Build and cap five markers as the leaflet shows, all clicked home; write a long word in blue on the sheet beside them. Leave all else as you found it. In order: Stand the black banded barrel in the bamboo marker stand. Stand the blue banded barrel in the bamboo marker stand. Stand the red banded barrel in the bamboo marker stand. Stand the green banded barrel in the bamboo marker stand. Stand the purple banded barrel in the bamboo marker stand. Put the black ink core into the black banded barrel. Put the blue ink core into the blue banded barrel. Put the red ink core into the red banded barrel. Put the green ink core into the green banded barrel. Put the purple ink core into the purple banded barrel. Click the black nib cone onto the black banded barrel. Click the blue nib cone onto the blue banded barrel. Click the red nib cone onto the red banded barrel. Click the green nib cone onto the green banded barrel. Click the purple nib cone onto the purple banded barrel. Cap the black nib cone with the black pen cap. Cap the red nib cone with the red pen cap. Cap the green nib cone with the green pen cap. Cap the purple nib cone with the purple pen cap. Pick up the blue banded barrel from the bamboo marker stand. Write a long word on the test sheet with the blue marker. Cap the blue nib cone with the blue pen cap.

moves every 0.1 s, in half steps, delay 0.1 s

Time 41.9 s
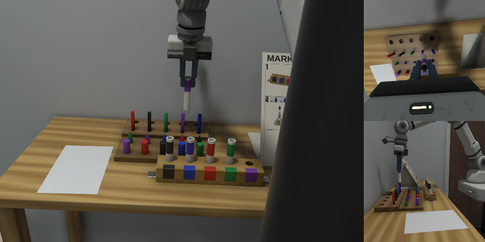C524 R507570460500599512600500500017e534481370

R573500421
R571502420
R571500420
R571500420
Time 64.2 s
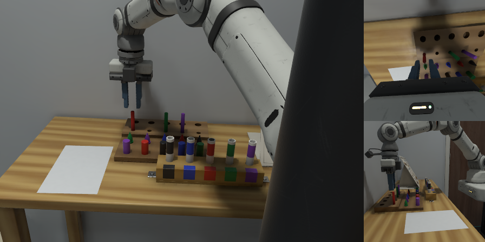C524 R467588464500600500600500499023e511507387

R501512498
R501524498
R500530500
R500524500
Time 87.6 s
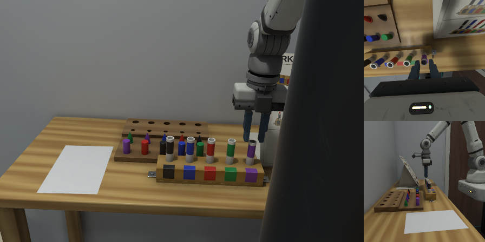C524 R544587418500600500600500499023e550468349

R479474522
R457490546
R437516570
R426530583
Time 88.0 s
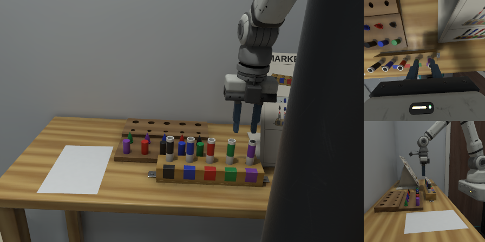C524 R538584426500600500600500499030e548469351

R424530582
R426528581
R430530578
R446538558
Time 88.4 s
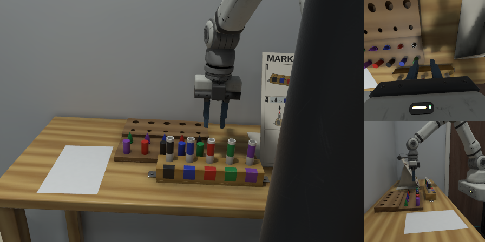C524 R521591443500600499600500499030e540478368

R467540537
R487528517
R496514505
hold
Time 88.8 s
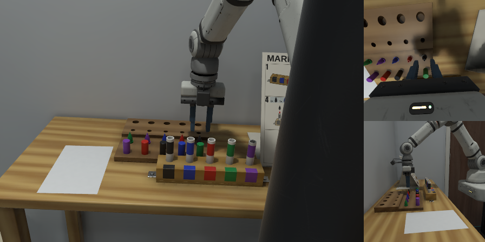C524 R515598450500600499600500499030e535486377

hold
R500500500
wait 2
R501520498
R503538499
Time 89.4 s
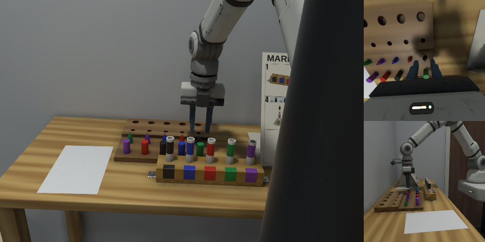C524 R515598450500600500600500499030e535486377

R502544501
R500538500
R501522498
hold
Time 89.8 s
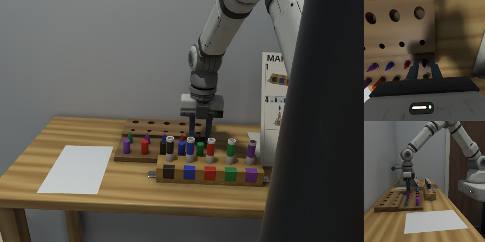C524 R515607450500600499600500499030e534490381

hold
R500498500500500500470
hold
R500500500
hold
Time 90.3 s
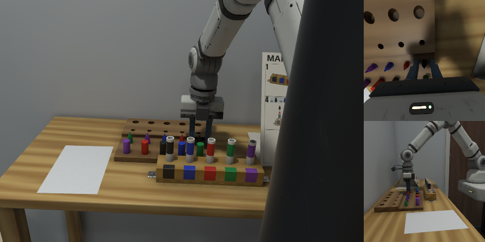C524 R515607450500600500600500499026e534490381

hold
hold
hold
hold
R496474494
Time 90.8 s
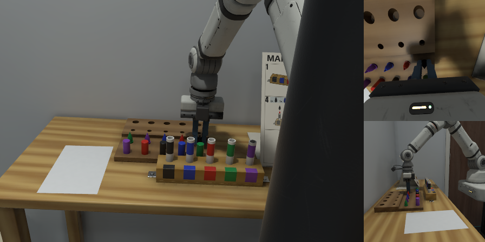C524 R515607450500600500600500499013e534490381

R490448486
R474434460
R460434436
R452432424
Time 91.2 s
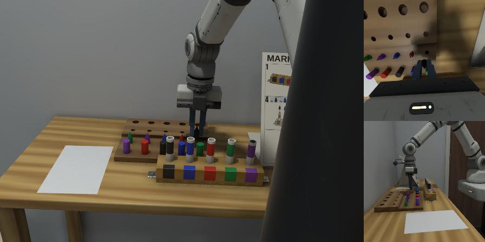C524 R511597444500600500600500499013e534485375

R451432421
R450434423
R453438426
R463460441
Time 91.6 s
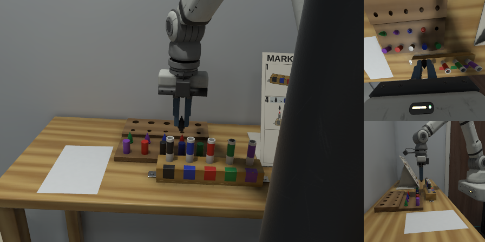C524 R500581426500600500600500499013e533472355

R473488458
R486506480
R496508494
hold
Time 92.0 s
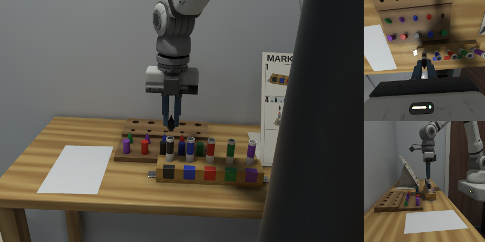C524 R496580420500600500600500499013e532471351

hold
R500500500
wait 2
R501502498
R500506496
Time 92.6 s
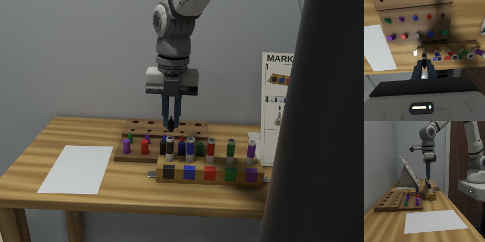C524 R496580420500600500600500499013e532471352

R498508495
R500510496
R501510496
R501512498
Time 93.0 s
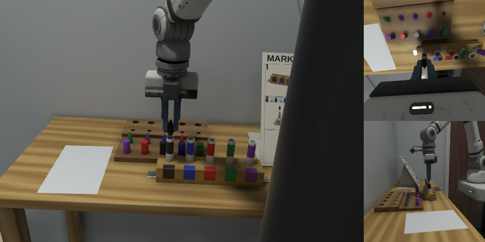C524 R496582419500600500600500499013e532471352

R498512499
R500512500
R500508500
hold
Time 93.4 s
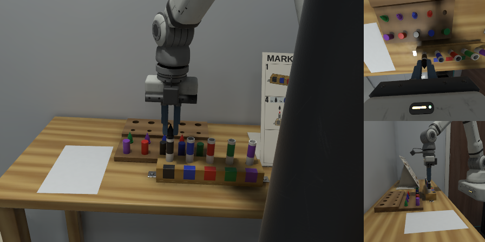C524 R496585419500600499600500499013e531472353

hold
hold
R500506500
R500512500
R500514500
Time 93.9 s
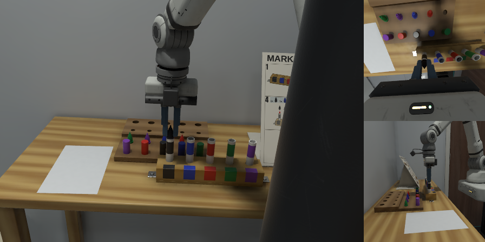C524 R496586419500600500600500499013e531472354

R501518498
R501520498
hold
hold
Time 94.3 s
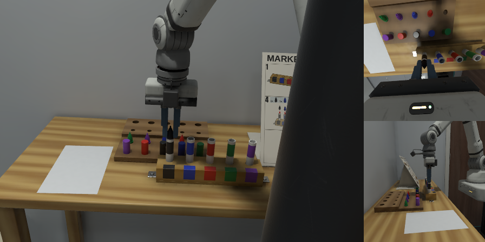C524 R496586419500600500600500499013e531472354

hold
R500506500
R500500500500500500515
hold
R501500498
hold
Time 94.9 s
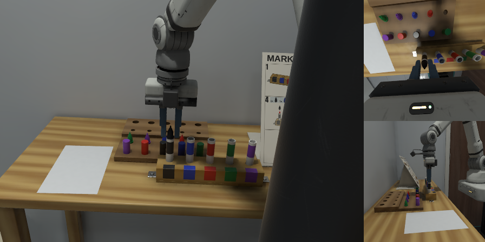C524 R496586419500600500600500499024e531472354

R500498500
hold
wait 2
R500474500
R500452506500500500503
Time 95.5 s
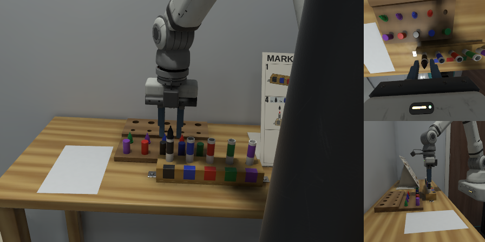C524 R496586419500600500600500499028e531472354

R497464529
R491494557
R488526581
R487544591
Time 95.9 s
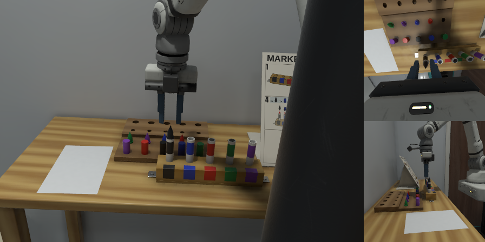C524 R495580425500600500600500499028e531473355

R487552596
R486554593
R491554567
R494550538
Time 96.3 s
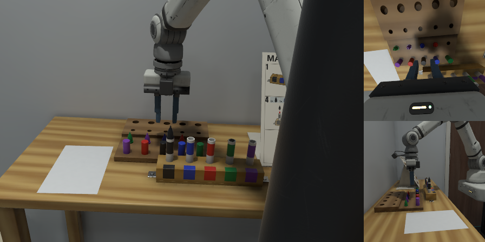C524 R492590445500600499600500499031e525485373

R496532516
R499516504
hold
R500500500
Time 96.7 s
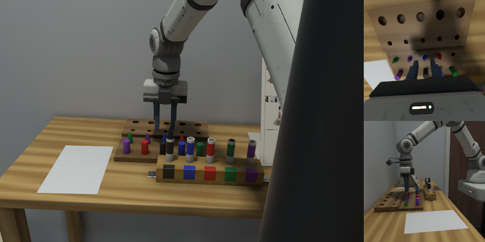C524 R491597450500600500600500499031e524491378

hold
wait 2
R500520500
R500538500
R500546500
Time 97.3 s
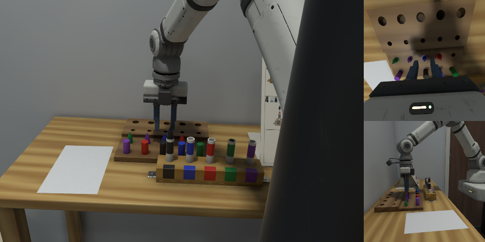C524 R491599451500600500600500499031e523491379

R501540498
R501524498
hold
hold
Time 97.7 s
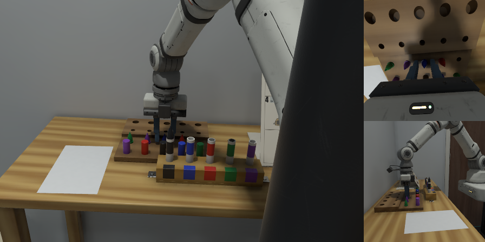C524 R491607450500600500600500499031e522495382

R500498500500500500469
hold
hold
hold
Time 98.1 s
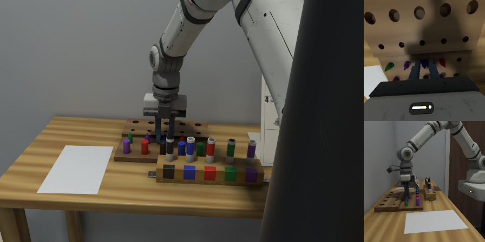C524 R491607451500600500600500499013e522495382

hold
hold
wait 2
R502474494
R508450486
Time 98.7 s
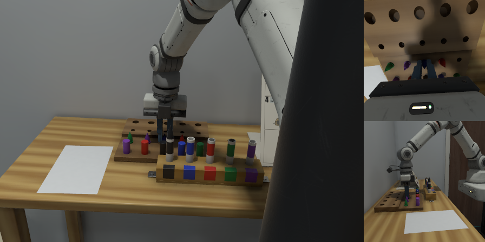C524 R491607450500600500600500499013e522495382

R522434459
R535434436
R542432424
R545432421
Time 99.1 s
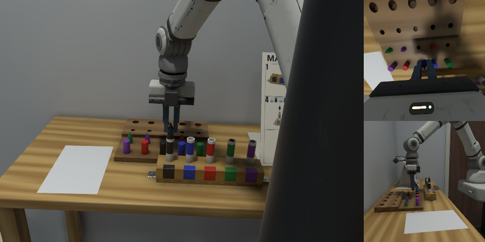C524 R498591438499600501600501499013e529481368

R545432421
R542438424
R534462440
R525488458
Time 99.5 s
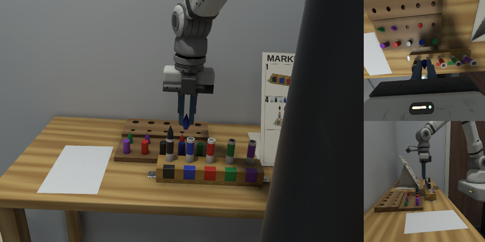C524 R506579423499600501600501499013e536470351

R512504479
R503506493
R500506500
hold
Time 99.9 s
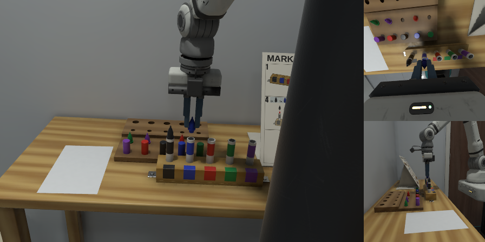C524 R508580420500600500600500499013e537469350

hold
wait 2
R499502497
R500504496
R500506494
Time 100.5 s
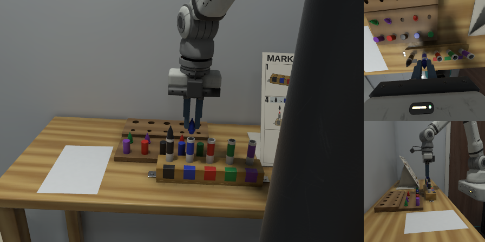C524 R508581420500600500600500499013e537469350

R500508494
R500510496
R501512498
R500512500
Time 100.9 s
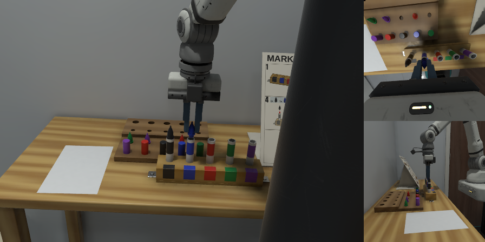C524 R508583419500600500600500499013e537469350

R500512500
R500510500
hold
hold
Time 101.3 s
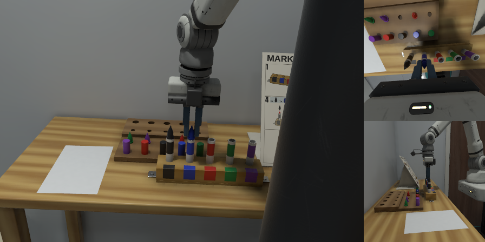C524 R508585419500600500600500499013e536470351

hold
R500506500
R500512500
R501516498
R501520498
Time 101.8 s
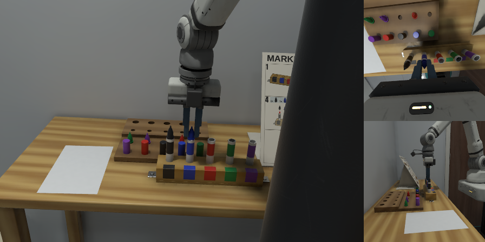C524 R508585419500600500600500499013e536470352

R500520500
hold
hold
hold
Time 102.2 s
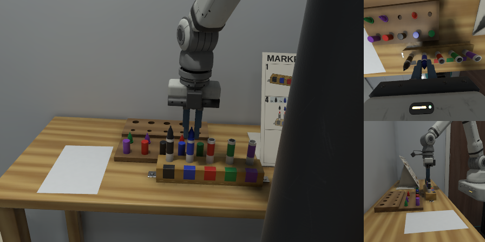C524 R508586419500600500600500499013e536470352

R501506498
R501500498498500499515
hold
R500500500
hold
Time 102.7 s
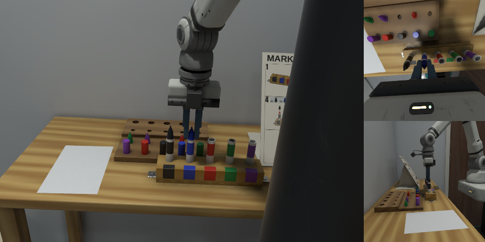C524 R508586419500600500600500499022e536470352

hold
hold
hold
hold
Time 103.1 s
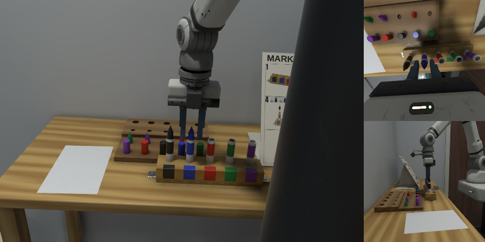C524 R508586419500600499600500499028e536470352

R500472500
R499452504500500500503
R496464528
R491494558
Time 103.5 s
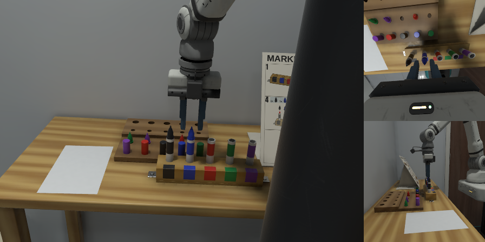C524 R508579421500600500600500499031e537470351

R488524583
R487544591
R485552595
R486554593
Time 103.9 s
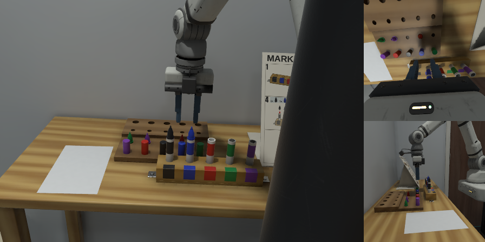C524 R505586438500600499600500499031e534476363

R489554569
R494550538
R498532516
R500516504
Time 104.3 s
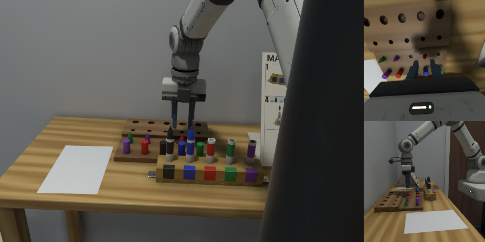C524 R503596450500600499600500499031e530487377

hold
hold
R500500500
hold
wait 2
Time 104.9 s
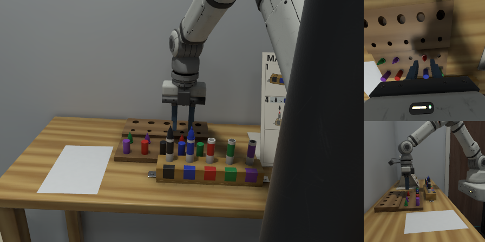C524 R503598451500600499600500499031e529488378

R501518498
R501538496
R501546498
R500540500
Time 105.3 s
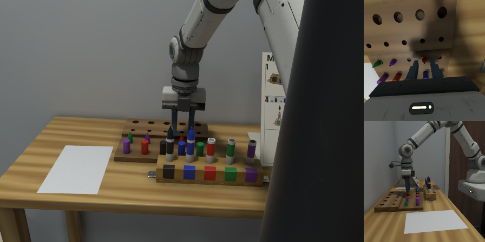C524 R503604450500600499600500499031e528491380

R500522500
hold
hold
R501500498500500500469
hold
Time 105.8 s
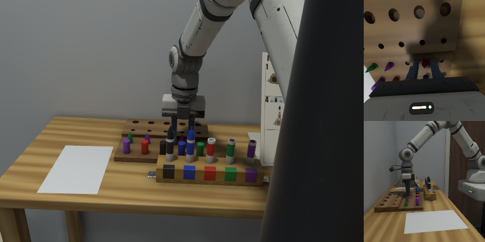C524 R503607450500600499600500499031e528492382

hold
hold
hold
hold
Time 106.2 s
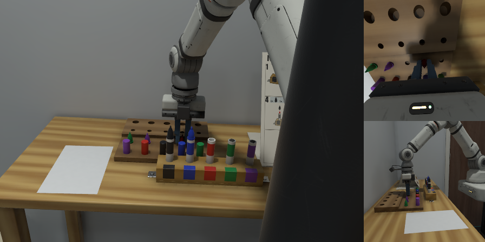C524 R503607450500600499600500499013e528492381

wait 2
R501474496
R507448488
R521434461
R536434434
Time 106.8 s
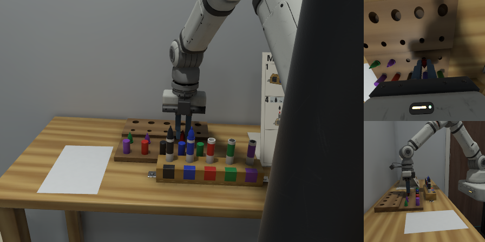C524 R504602449500600500600500499013e529489379

R543434422
R543434420
R544434423
R544438425
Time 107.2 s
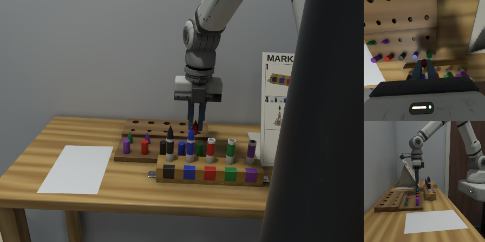C524 R512588434500600500600500499013e536475362

R534462438
R523488457
R512504481
R504506495
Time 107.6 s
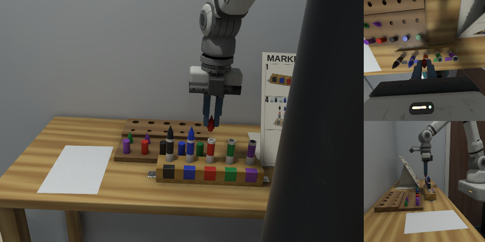C524 R520579421500600500600500499013e542468348

R500506500
hold
hold
hold
